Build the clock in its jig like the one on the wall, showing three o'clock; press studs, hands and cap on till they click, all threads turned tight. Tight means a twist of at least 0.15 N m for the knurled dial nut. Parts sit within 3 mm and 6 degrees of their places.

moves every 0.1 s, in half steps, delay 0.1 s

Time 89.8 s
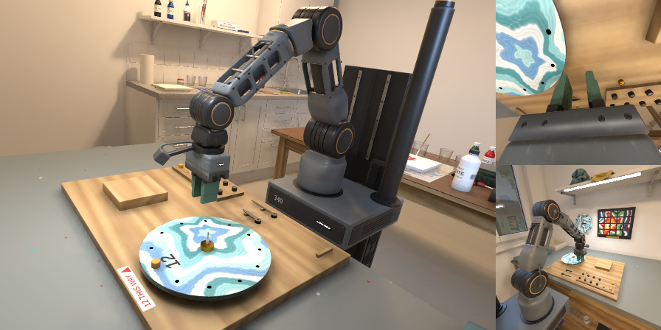C520 R485579410500600500434500575026e537480453

R522502603
R520506598
R518510590
R514516566500498500500
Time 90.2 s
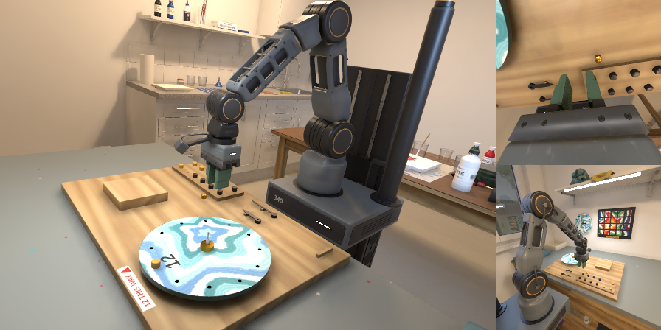C520 R490580432500600500434500575026e545475464

R508520539
R504520518
R500516506
hold
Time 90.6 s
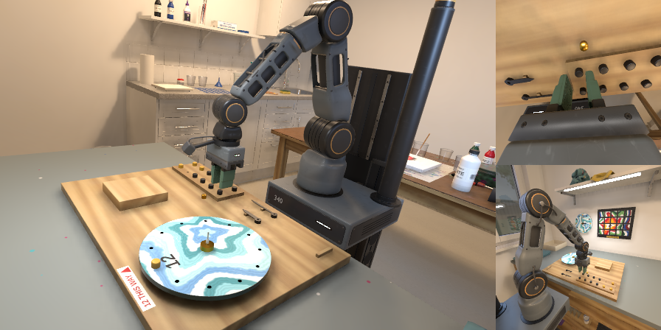C520 R492584439500600499433500574026e546474467

hold
hold
R496512499
R494524498502502501500
